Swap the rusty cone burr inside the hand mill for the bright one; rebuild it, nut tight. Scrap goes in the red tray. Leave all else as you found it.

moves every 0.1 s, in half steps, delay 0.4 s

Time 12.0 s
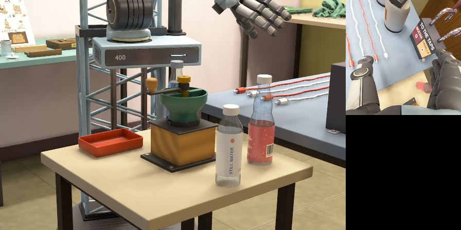C517 R564550651573568497523471407152t500408676i530590678m500590678r470590678e472425727

hold
R496500496501502501500t500503500i500497500m500497500r500497500
R490500490506504503500t500507500i500493500m500493500r500493500
R482500481510506505500t500510500i500490500m500490500r500490500
R475502474511508506500t500511500i500489500m500489500r500489500
R467502465515512507500t500509499i500490499m500490499r500490499
R459504459519516512500t500508499i500490499m500490499r500490499
R456504454519518515500t500506499i500490499m500490499r500490499
R456504454519518515500t500506500i500489500m500489500r500489500
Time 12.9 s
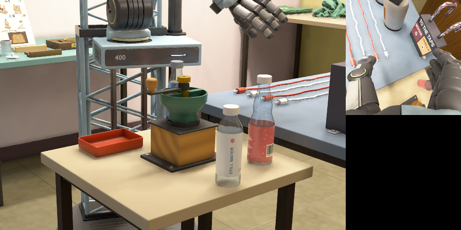C517 R562550648572570498521476405142t500416677i530581679m500581679r470581679e472425726

R456502454519518518500t500507500i500489500m500489500r500489500
R456502454518518519500t500508500i500488500m500488500r500488500
R457504452516518520500t500509500i500494500m500494500r500494500
R456502454515518519500t500509499i500494500m500494500r500494500
R455502452514520520500t500510500i500496501m500496501r500496501
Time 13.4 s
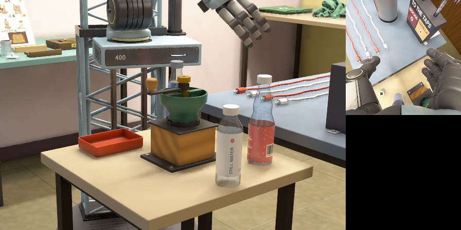C517 R551551638564577501508494400115t500426676i530565678m500565678r470565678e473426721

R456504454514522523500t500510500i500496500m500496500r500496500
R457504455512522524500t500503500i500497500m500497500r500497500
R459504454511522523500t500514500i500490500m500490500r500490500
R457502452509522524500t500500499i500499500m500499500r500499500
R457502455508524526500t500503500i500501500m500501500r500501500
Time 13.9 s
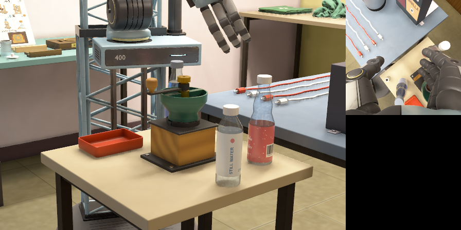C517 R539552625550587503490509401093t500438676i530555678m500555678r470555678e475427715

R457504455506524527500
R457504455505524526500
R459504454504526527500
R460504455502526528500
R464504459498524527500
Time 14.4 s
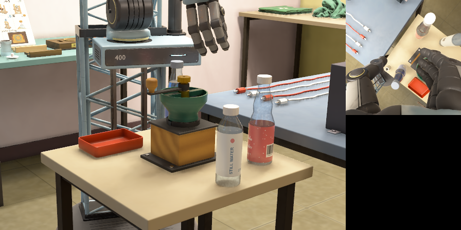C517 R527553613530595504467514407083t500445676i530551678m500551678r470551678e479430708

R468504464497522523500
R474504472498516518500
R481502480498512513500
R489502488498508507500
R496500496498502504500
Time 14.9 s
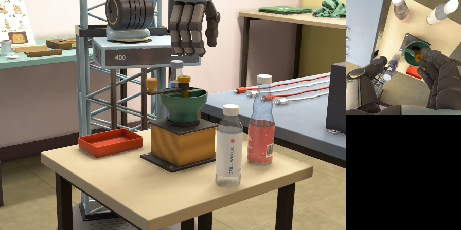C517 R516554602508600501444506417084t500445676i530552678m500552678r470552678e485433702

R500500500
hold
hold
hold
hold
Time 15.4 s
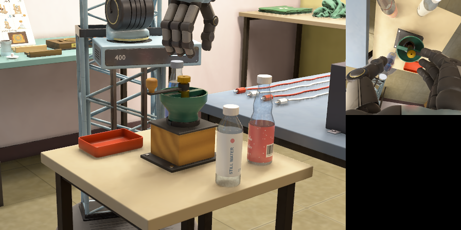C517 R512554598500600500438500422084t500445676i530552678m500552678r470552678e489435699

R497504497500514500500t500502500i500498500m500498500r500498500
R494506497500530500500t500506500i500494500m500494500r500494500
R493508493500550500500t500509500i500491500m500491500r500491500
R493508493500564500500t500511500i500489500m500489500r500489500
R492510491500578500500t500503500i500498500m500498500r500498500
R490510493500586500500t500515498i500493499m500493499r500493499
